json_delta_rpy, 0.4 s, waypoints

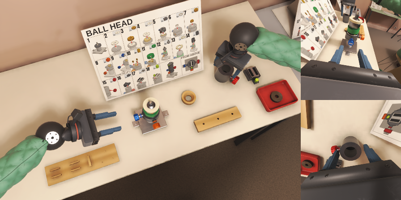R 693 -313 63, 0 0 -100, 80 60 0, 76. L 578 148 107, 9 -93 -35, -100 -9 0, 45. Camera 295 99 950, 36 -10 -93, -26 -97 0

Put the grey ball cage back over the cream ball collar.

{"right": {"position": {"x": -0.1, "y": 0.2, "z": -2.4}, "rotation": {"roll": 0.0, "pitch": 0.0, "yaw": 0.1}, "grip": 0.49}, "left": {"position": {"x": 0.0, "y": -0.3, "z": 0.0}}}
